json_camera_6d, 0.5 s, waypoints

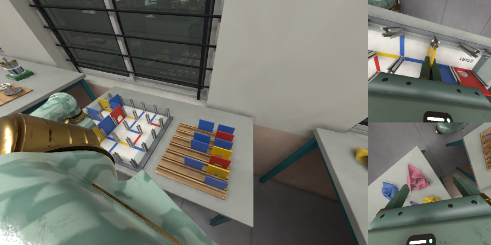R 529 159 33, 0 68 74, -76 -48 44, 110. L -465 66 638, 0 67 74, -94 -26 23, 3. Base. Head 41 48. Camera 592, 0 -67 -74
{"right": {"position": [0.529, 0.159, 0.033], "rotation": [-0.651, 0.559, -0.514, -0.759, -0.482, 0.438], "gripper": 0.110}, "left": {"position": [-0.465, 0.066, 0.638], "rotation": [-0.347, 0.694, -0.631, -0.938, -0.258, 0.233], "gripper": 0.003}, "base": [0.000, 0.000, 0.000], "head": [0.708, 0.831]}

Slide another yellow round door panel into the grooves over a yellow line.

{"right": {"position": [0.529, 0.158, 0.033], "rotation": [-0.651, 0.561, -0.512, -0.759, -0.481, 0.438], "gripper": 0.110}, "left": {"position": [-0.465, 0.068, 0.639], "rotation": [-0.344, 0.689, -0.638, -0.939, -0.252, 0.234], "gripper": 0.028}, "base": [0.000, -0.001, 0.000], "head": [0.696, 0.832]}
